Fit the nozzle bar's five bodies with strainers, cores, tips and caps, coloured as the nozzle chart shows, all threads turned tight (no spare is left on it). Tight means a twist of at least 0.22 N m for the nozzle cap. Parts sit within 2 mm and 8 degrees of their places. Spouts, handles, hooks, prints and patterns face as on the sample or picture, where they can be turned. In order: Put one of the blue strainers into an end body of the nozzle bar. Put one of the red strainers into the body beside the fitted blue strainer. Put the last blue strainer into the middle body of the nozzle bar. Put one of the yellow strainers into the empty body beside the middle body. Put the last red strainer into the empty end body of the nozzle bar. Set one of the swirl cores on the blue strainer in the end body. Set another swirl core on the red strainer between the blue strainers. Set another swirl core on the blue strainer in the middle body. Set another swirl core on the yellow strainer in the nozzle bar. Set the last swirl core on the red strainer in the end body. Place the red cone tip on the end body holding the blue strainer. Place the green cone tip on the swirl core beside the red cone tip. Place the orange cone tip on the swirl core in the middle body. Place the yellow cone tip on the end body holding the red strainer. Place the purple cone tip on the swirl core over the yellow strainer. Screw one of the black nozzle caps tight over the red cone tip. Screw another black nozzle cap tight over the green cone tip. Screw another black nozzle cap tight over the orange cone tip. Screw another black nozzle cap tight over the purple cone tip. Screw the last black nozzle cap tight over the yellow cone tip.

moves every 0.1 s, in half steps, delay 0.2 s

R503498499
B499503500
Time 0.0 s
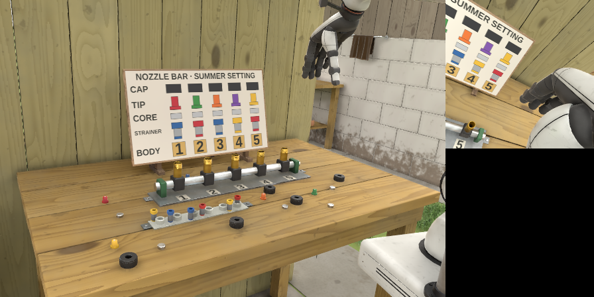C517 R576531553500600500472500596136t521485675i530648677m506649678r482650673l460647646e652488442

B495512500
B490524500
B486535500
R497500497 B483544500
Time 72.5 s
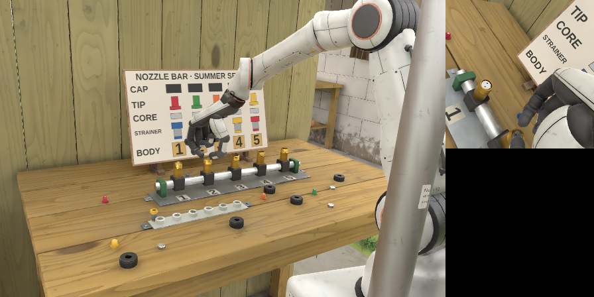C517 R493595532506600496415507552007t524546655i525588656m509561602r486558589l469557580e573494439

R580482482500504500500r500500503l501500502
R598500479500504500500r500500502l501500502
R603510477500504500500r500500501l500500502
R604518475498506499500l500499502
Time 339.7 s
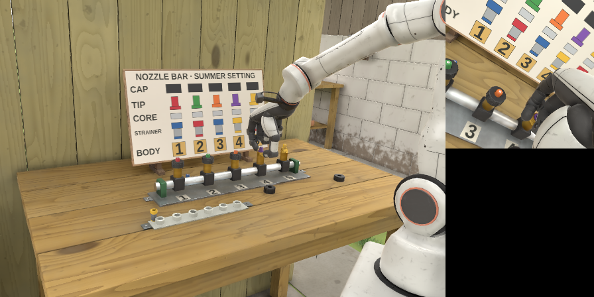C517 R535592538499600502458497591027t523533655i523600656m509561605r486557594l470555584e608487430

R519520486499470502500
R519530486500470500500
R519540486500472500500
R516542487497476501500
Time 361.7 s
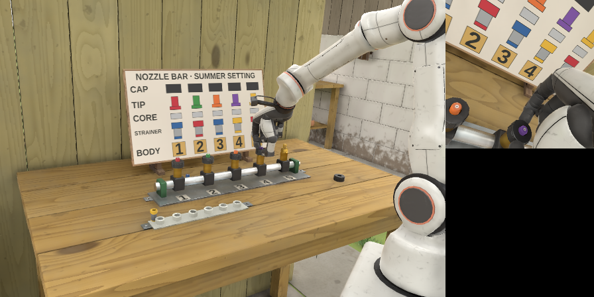C517 R537598558499600503477497597016t524541654i525591656m509564589r485561579l469559572e599489445

R501498498501564498500
R499498497501572498500
R499498497501584498500
R499498497501590498500
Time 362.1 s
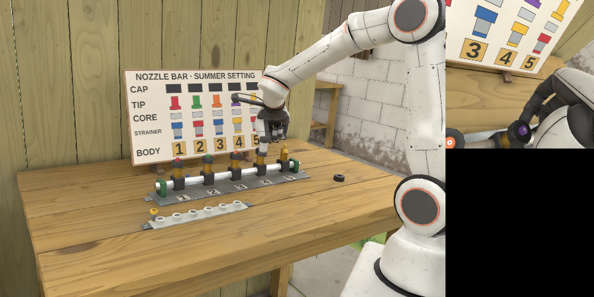C517 R537598557500600503527497596016t524540654i525591656m509564589r485561579l469559572e592491449

R498498499499590497500
R498498499497592497500
R496498498499592497500
R496498498498586499500t501506498i501495498
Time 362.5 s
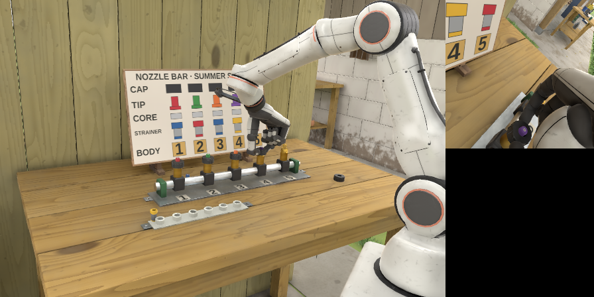C517 R537598557502600502582497557016t523540654i525590656m509564589r485561579l469559572e578499461

R498498499498554499500t500502499i500498499l500501500
R500498500498520499500t500499500i500500499l500500501
Rt501498500i500501500l500499500
Rt501497500i500501500l501499500
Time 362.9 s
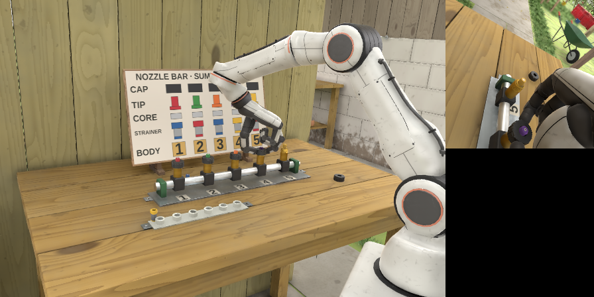C517 R537598557503600501598497520017t523540654i524592657m509564589r485561579l469560572e571507470

Rt500497500i500502500l501500500
Rt500497500i500503499
Rt500499500
R501498498500494500500m500499505r500498503l501498503
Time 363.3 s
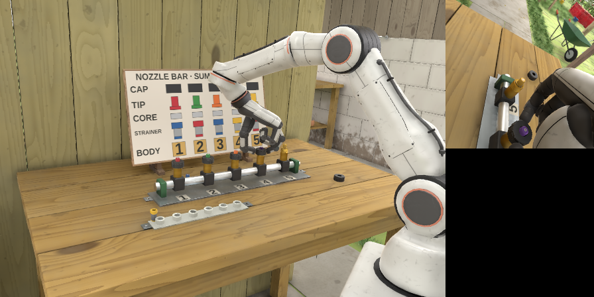C517 R537598557503600501598497519022t523536654i524594656m509564589r485561579l469559573e570508471

R503498499500460500500i500501500m500499508r500499505l501497504
R504498500500426500500i500501501m500499508r500497510l501497508
R503496497500410500500m500500509l501500505
R503496499502408501500m500499508r500500505l501500504
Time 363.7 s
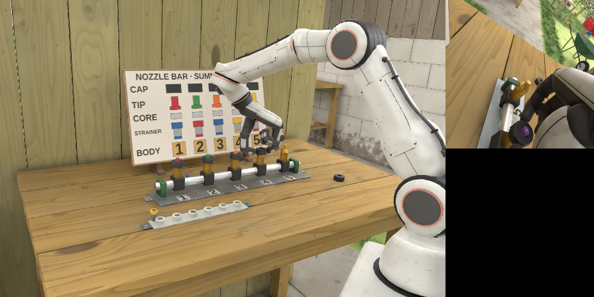C517 R537598557503600501592497538022t523536654i524596656m509563595r485559583l469557576e572505468

R502496501502408501500t501501500r500500503l501500502
R503496499501408503500m500499503r500500503l500500502
R503498499501414503500l500500502
R503496499503424503500m500500501r500499502l501500502
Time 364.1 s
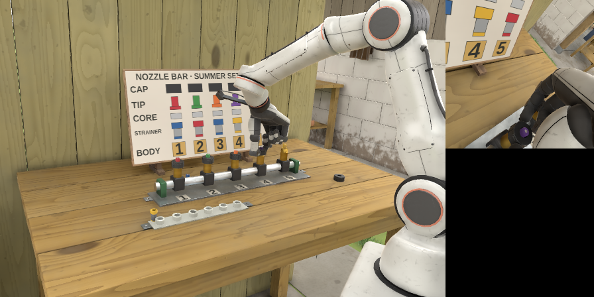C517 R537598558503600502546497589022t524536654i524597657m509562604r486558590l469556581e585494454

R501498498501432503500r500499502
R503496499501442503500l501500502
R502496501501452503500
R502496501501458503500
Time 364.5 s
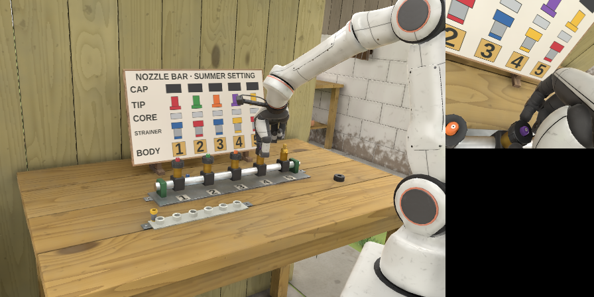C517 R537598558501600502487498599021t524537654i524597657m509562605r486557594l470556584e597490446

R502498501501464503500
R502498501501468503500
R503498499499470502500
R503498499499470502500
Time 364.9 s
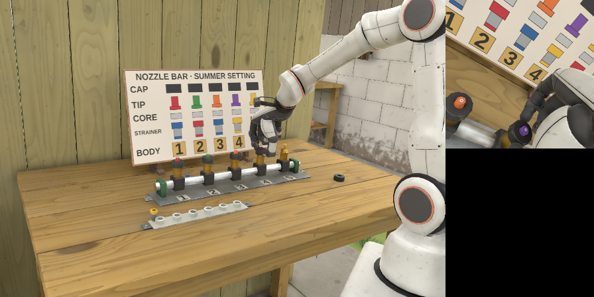C517 R537598558500600503462497592021t524537654i524597657m509562605r486557594l470556585e599489445

R502498501499470502500
R500498500499468502500
R500498500499466502500
R500498500499462502500
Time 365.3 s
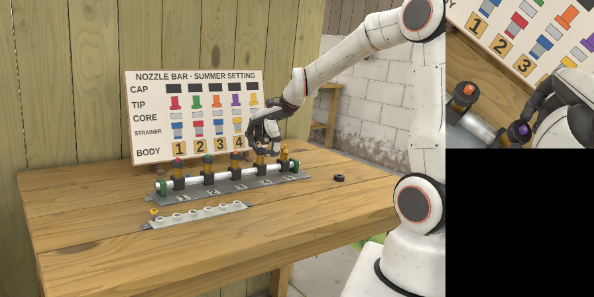C517 R537598558499600503439498580021t524537654i524597657m509562605r486557594l470556585e600490447

R500498500499458502500
R500500500498450504500
R498498499498446504500
R498498499499438502500
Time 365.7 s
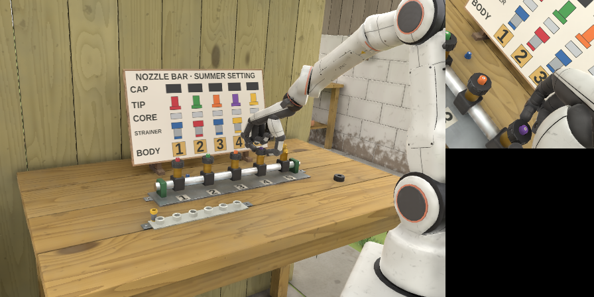C517 R537598558499600502420498560021t524537654i524597657m509562605r486557594l470556585e600491451

R498498499497426501500
R500500500497418501500
R500502500497412501500
R498500499496410498500t500502500i500498500
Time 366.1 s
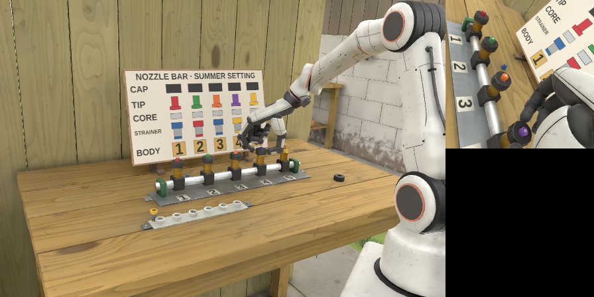C517 R536597558497600502400497505021t524537654i524597657m509562605r486557594l470556585e598497468

R499500497496410498500t500505500i500495500
R499500497496412498500i500495500
R499502497494436498500i500495500
R499502497494474498500t499498500i500499499
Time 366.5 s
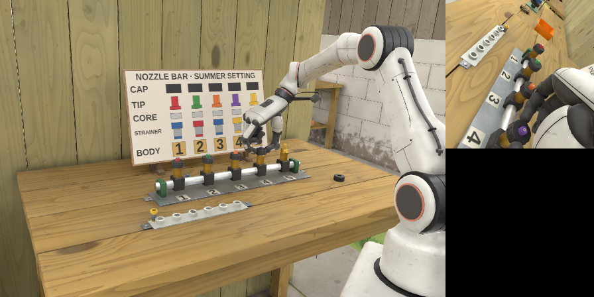C517 R536597558497600500415497447017t524540654i524594657m509562605r486557594l470556585e593506481

R503500497497520497500t500501499i501496498m500500498r500500498l500500498
R505500498499562497500t500505498i501493497m500499495r500500496l501500496
R505498498500586500500t501507498i501492497r500500496
R505496498500592500500t501508498i501492497m500500495r500500496l501501496
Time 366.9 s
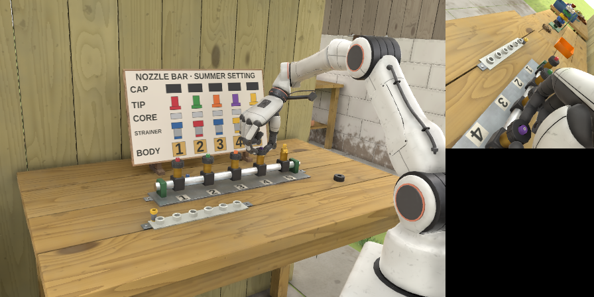C517 R536598558498600498415497448016t523540654i525592656m509561603r486557592l470556583e592509485

R506496496502594501500t502508498m500500495r500500496l501501496
R504496495504592502500r500501496
R504496495504590502500m500500496r500501496l500501497
R504498495504580502500m500500496r500501496l500501497
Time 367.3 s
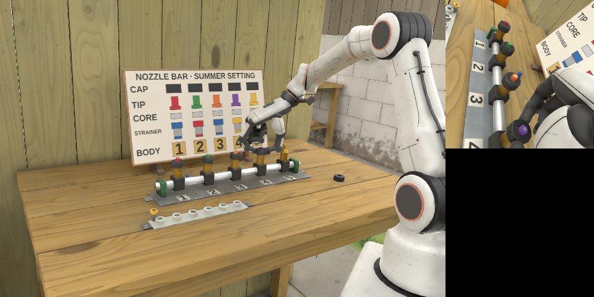C517 R536598558498600499400498506014t523541654i525591656m509561597r486557587l470557579e596499472

R502496494504568500500
R502496494503558499500m500501496r500501496l500501497
R502498494503550499500
R500498496503544499500
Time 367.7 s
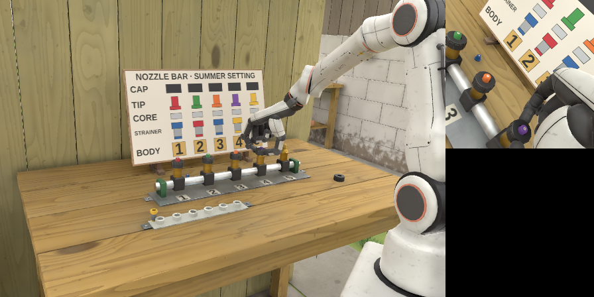C517 R537598558498600501419498559014t523541654i525591656m509561593r486558583l469558575e599492455

R500498496503538499500m500502498r499502498l500501498
R500498496503534499500
R500498496503532499500
R499498497503532499500r500502499
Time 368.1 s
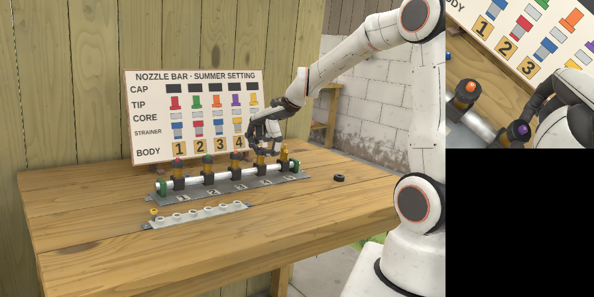C517 R537598558498600502441498581015t523541654i525591656m509563590r486559580l469560573e600490448

R499498497503532499500
R499498497501532498500
R499498497501532498500
R499498497501536498500
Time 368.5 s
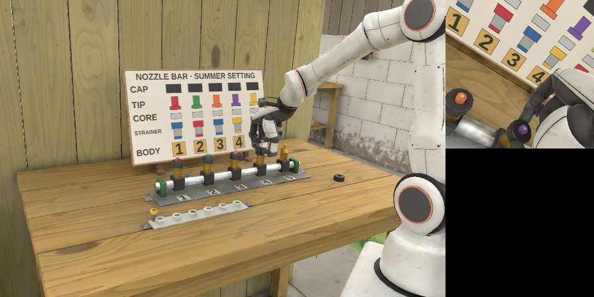C517 R537598558499600502465497594016t523541654i525591656m509564589r486561579l469560572e599489445

R498498499502540501500
R496498498503550499500
R496496498501562498500
R496498498501570498500
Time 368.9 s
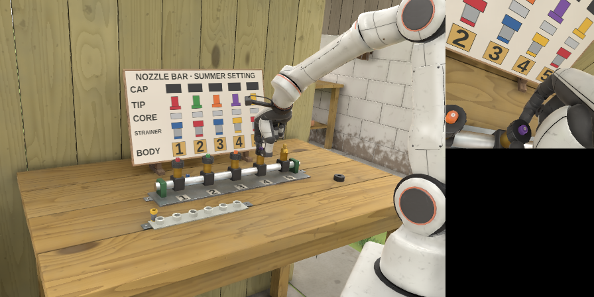C517 R537598558499600503490497599016t523541654i525591656m509564589r486561579l469560572e598490445

R496498498501580498500
R496496498501588498500
R496498498499590497500
R496498500499590497500
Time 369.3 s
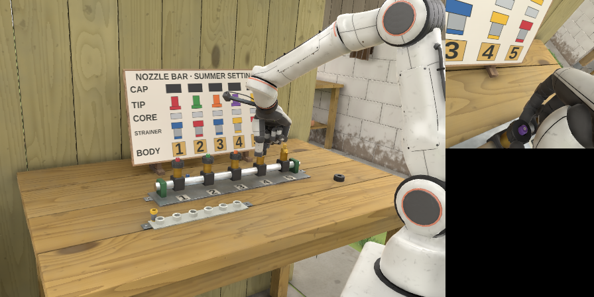C517 R537598557500600503545498589016t523541654i525591656m509564589r486561579l469560572e590492450

R497498501499592497500
R497498501499592497500i501493498
R497498501499568497500t501504499i500497499
R499498502498532499500t500499500i500500499
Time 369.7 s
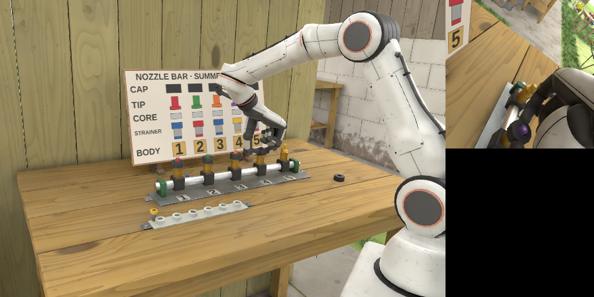C517 R537598556502600502591497541016t523540654i525591656m509564589r486561579l469560572e576501463

Ri500501499
Rt501498500i500501500
Rt500498500i500502500
Rt500497500i500502500
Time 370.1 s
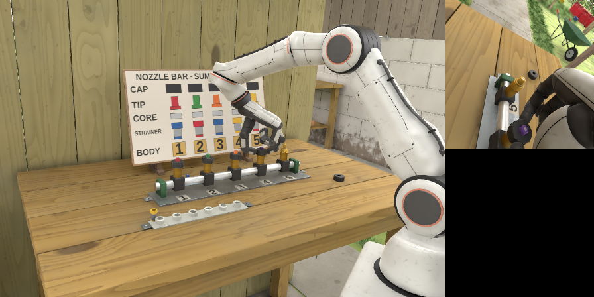C517 R537598557503600500598497519018t523539655i524593656m509564589r486561579l469560572e570508471

hold
R503498499501476498500i499502500m500499504r500499502l500499502
R504498500501438498500t501500500i500501500m500498509r500495505l501496504
R503496499500414500500i500501500m500497511r500497509l501498505
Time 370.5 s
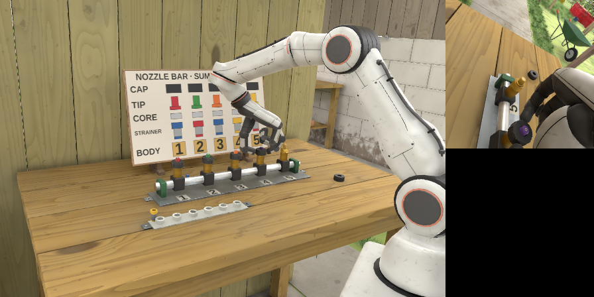C517 R537598557503600500598497521022t522537655i524595656m509564589r486561579l469560572e570508471

R503496499501408503500m500499510r500499505l501498508
R503496499501408503500m500500507r500500504l501499507
R503496499502408501500r500500503l500500504
R501496498504410502500l500500502
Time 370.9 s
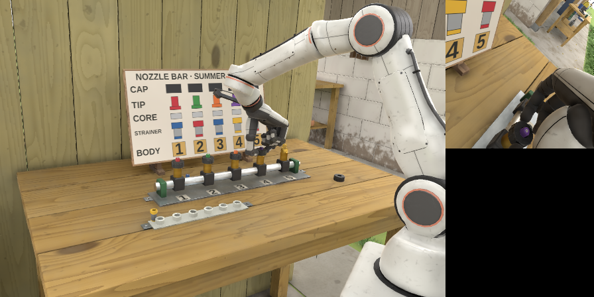C517 R537598558503600501559498581021t523536655i524596656m509561603r486558587l469556581e584495456

R501496498503420503500m500500501r500500503l501500502
R503496499501430503500r500500503
R503498499501436503500r500500503
R503496499501448503500r500500503l500500501
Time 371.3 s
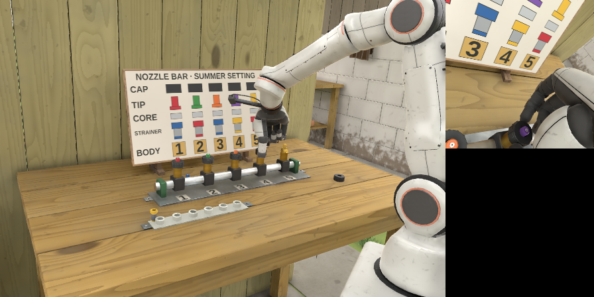C517 R537598558502600502502498600021t523537655i524596656m509562605r486557591l470556583e595490447

R502496501501458503500
R502496501501462503500m500500501
R502498501501466503500
R503498499499470502500
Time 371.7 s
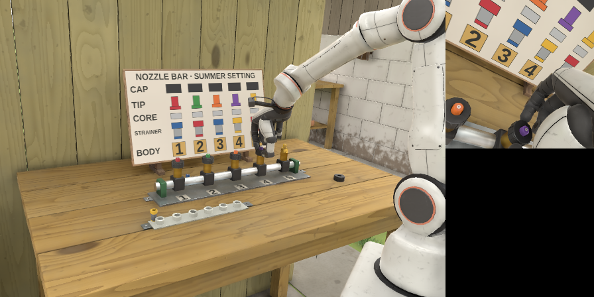C517 R537598558500600503467497594021t523537655i524596656m509561605r486557594l470556584e599489445

R503500499499470502500
R500498500499470502500
R500498500499470502500
R500498500499468502500
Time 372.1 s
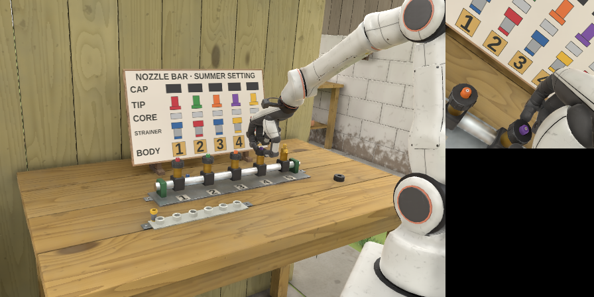C517 R537598558500600503446497584021t523537655i524596656m509561606r486557594l470556584e600490447

R501498498499462502500
R500498500499458502500
R500498500498454504500
R498500499498448504500
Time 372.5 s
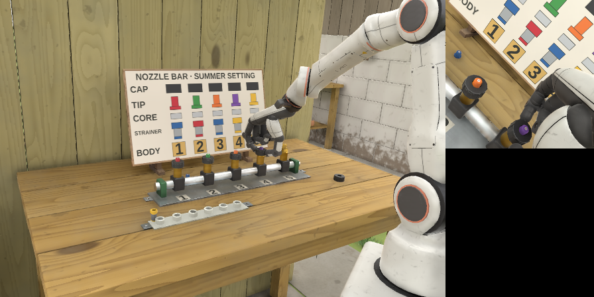C517 R537598558499600503428497569021t523537655i524596656m509561606r486557594l470556584e600490449

R500500500499442502500
R500500500497432501500
R498498499497422501500
R498500499497414501500
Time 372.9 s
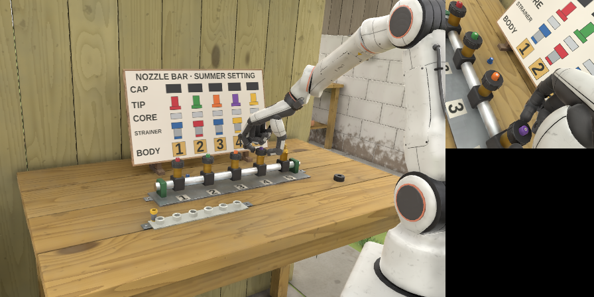C517 R536598558497600502404497527021t523537655i524596656m509561606r486557594l470556584e599494462

R499500497496410498500
R501502498496410498500t501505500i500495500
R499500497496410498500
R500500496494424498500
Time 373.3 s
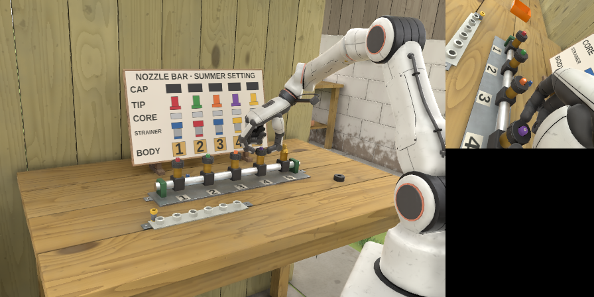C517 R536598558497600501405497469021t523537655i524596656m509561606r486557594l470556584e595502475

R500500496495458496500t500498500i500499500
R502500496497502497500t500500499i501497499m500500499r500500499l501500499
R503500497496548498500t500504498i501494498m500500496r500500496l501500496
R505500498498578499500t500508497i501493497m500499495
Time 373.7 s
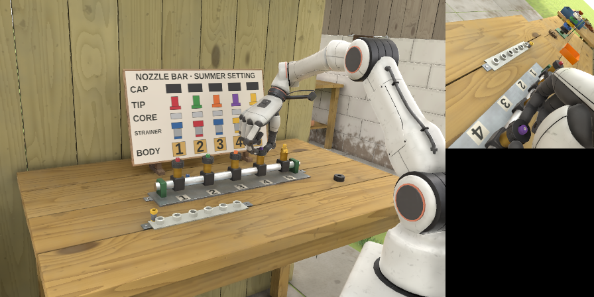C517 R536598558497600499427497431017t524539655i524593657m509561606r486557594l470556584e589513489

R505498498500590500500m500500495r500500496l501501496
R505496498502592501500t501508498i501493498m500500495r500500496l501501496
R505496498502592501500m500500495r500500496
R504496495502592501500i501493498m500500496r500501496l500501497
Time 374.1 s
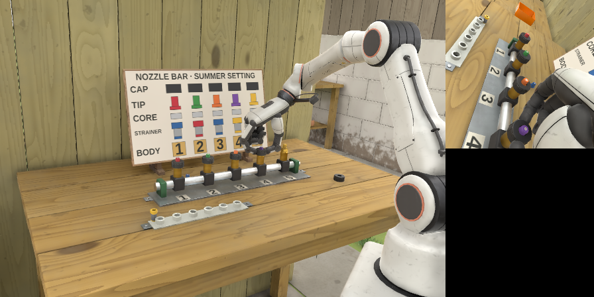C517 R536598558498600498402497482014t523541654i525591655m509561600r486557589l470557580e595504478

R504498495504584500500m500500496r500501496l500501497
R504498495504572500500m500500496r499501496l500501497
R502498496504562500500m500500496r499501496l500501497
R502498496503554499500
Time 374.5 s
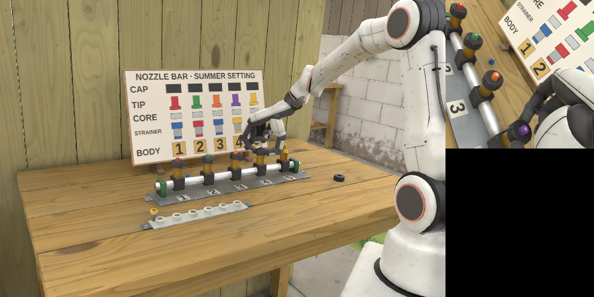C517 R537598558497600500414498550014t523541654i525591656m509561594r486558583l470558575e599492456

R502498496503546499500m500501497r500502498l500501498
R502498496503540499500
R502498496503536499500
R501498498501532498500t502507498m500502499r499502499
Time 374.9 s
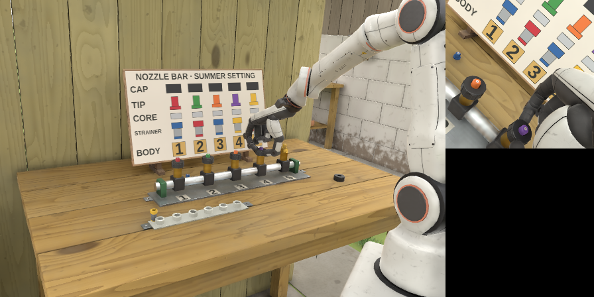C517 R537598558498600502437497578014t524541654i525591656m509562590r486559580l469559573e600490448

R501498498501532498500
R501498498503532499500
R501498498503530499500
R499498497501532498500
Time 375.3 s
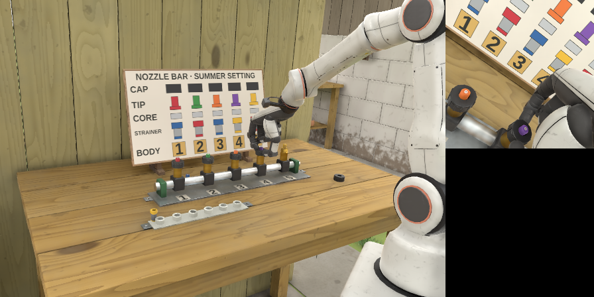C517 R537598558498600502455497589015t524541654i525591656m509564589r485561580l469560572e600490446

R499498497501536498500
R501498498501538498500
R499498497500546500500
R499498497500558500500
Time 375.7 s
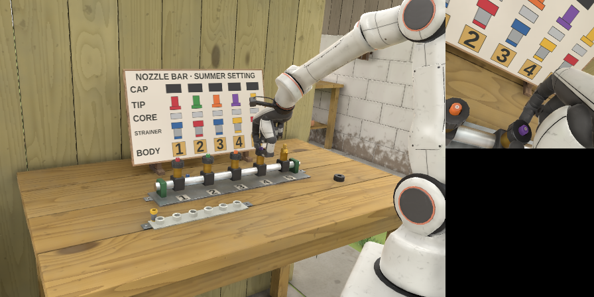C517 R537598558499600503482497598015t524541654i525591656m509564589r485561580l469560572e598490445

R498498499501566498500
R498498499502574496500
R499498497502584496500
R498498499501592498500
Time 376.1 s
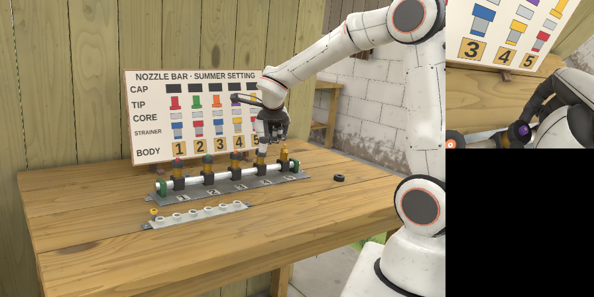C517 R537598557500600502523498597015t524541654i525591656m509564589r485561580l469560572e594491447

R498498499499592497500
R498498499499592497500
R498500499498594499500
R498500499498582499500t501505498i500496498
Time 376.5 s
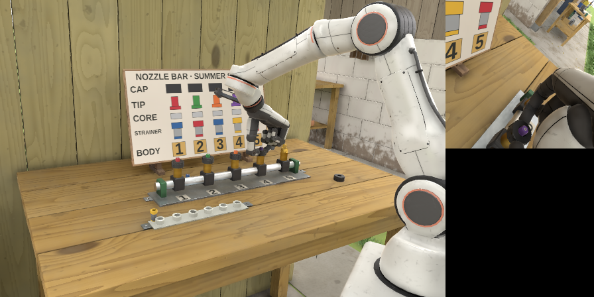C517 R537598557502600503584497555016t524540655i525590656m509564589r485561580l469559572e578500461

R498498499496546498500t500501500i500499500
R500498500t500499500i500501500
R502498501498502499500t500498500i500501500
Rt500497500i500502500
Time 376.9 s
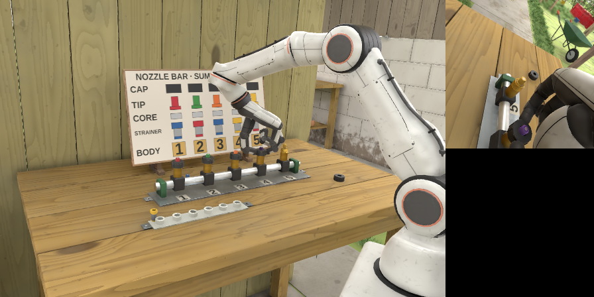C517 R537598557503600501598497519017t523540655i524592657m509564589r485561580l469559572e570508470

Rt501497500
Rt500497500i499503499
Rt500499500m500499504r500499502l500499502
Ri500502500m500499508r500500505l500499505
R501498498500486500500m500499508r501498505l500498506
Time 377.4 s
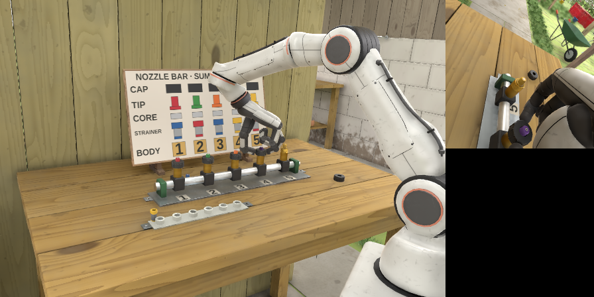C517 R537598557503600500598497519022t523536655i524595656m509564589r485561580l469559572e570508471

R503498499500448500500t501500500m500500509r501495506l501496506
R504498500502418501500m500500508r500497506l501497505
R503496497502408501500m500499507r500498505l501499505
R503496499502408501500l501500502
